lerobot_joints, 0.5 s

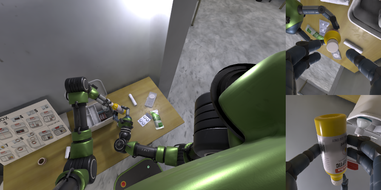R joints -45 -12 88 -96 -86 -15, 500 -101 177, 96 -8 -25, -4 90 -43, 36, tips 0 -26 144, 12 27 146, -12 27 146. L joints -23 21 98 2 -94 -133, 538 -48 274, -26 -42 -87, 90 21 -38, 40, tips 0 30 146, 12 -28 146, -12 -28 147. Torso joints 704. Base. Camera 94 -36 946, 47 -28 -84, -51 -86 0
{"right_j1.pos": -45.2, "right_j2.pos": -11.9, "right_j3.pos": 88.2, "right_j4.pos": -95.9, "right_j5.pos": -86.2, "right_j6.pos": -15.4, "right_grip.pos": 29, "right_thumb_x.pos": 0.0, "right_thumb_y.pos": -26.3, "right_thumb_z.pos": 144.5, "right_index_x.pos": 11.5, "right_index_y.pos": 26.9, "right_index_z.pos": 146.3, "right_middle_x.pos": -11.5, "right_middle_y.pos": 26.9, "right_middle_z.pos": 146.5, "left_j1.pos": -22.7, "left_j2.pos": 21.3, "left_j3.pos": 98.0, "left_j4.pos": 1.6, "left_j5.pos": -94.2, "left_j6.pos": -132.7, "left_grip.pos": 32, "left_thumb_x.pos": 0.0, "left_thumb_y.pos": 29.5, "left_thumb_z.pos": 145.7, "left_index_x.pos": 11.5, "left_index_y.pos": -27.8, "left_index_z.pos": 146.5, "left_middle_x.pos": -11.5, "left_middle_y.pos": -28.1, "left_middle_z.pos": 146.7, "t1.pos": 703.9, "forward.pos": 0.0, "left.pos": 0.0, "turn_left.pos": 0.0}

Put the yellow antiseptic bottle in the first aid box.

{"right_j1.pos": -45.2, "right_j2.pos": -12.0, "right_j3.pos": 88.2, "right_j4.pos": -95.9, "right_j5.pos": -86.2, "right_j6.pos": -15.4, "right_grip.pos": 17, "right_thumb_x.pos": 0.0, "right_thumb_y.pos": -5.5, "right_thumb_z.pos": 137.5, "right_index_x.pos": 11.5, "right_index_y.pos": 9.9, "right_index_z.pos": 141.4, "right_middle_x.pos": -11.5, "right_middle_y.pos": 8.8, "right_middle_z.pos": 141.5, "left_j1.pos": -24.9, "left_j2.pos": 19.4, "left_j3.pos": 95.5, "left_j4.pos": 0.9, "left_j5.pos": -89.4, "left_j6.pos": -131.2, "left_grip.pos": 32, "left_thumb_x.pos": 0.0, "left_thumb_y.pos": 29.3, "left_thumb_z.pos": 145.5, "left_index_x.pos": 11.5, "left_index_y.pos": -27.8, "left_index_z.pos": 146.4, "left_middle_x.pos": -11.5, "left_middle_y.pos": -28.2, "left_middle_z.pos": 146.5, "t1.pos": 703.9, "forward.pos": -0.1, "left.pos": -0.1, "turn_left.pos": 0.0}
